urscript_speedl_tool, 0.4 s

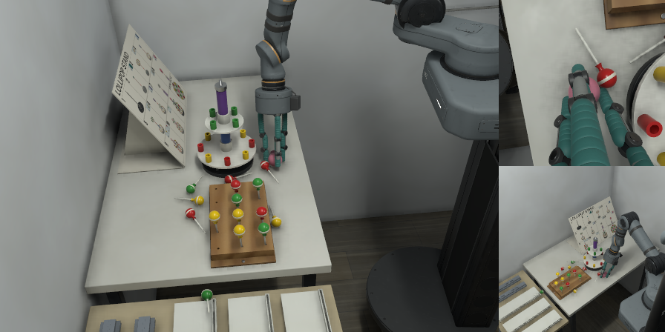R 34 884 1115, 0 94 -34, -75 -22 -62, 38. Base. Camera 906, -3 63 78, 100 4 0

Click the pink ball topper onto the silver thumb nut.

speedl(in_tool([0.000, 0.000, 0.000, 0.00, 0.00, 0.00]), a=5)
rq_move(196)
set_base([0.000, 0.000, 0.000])
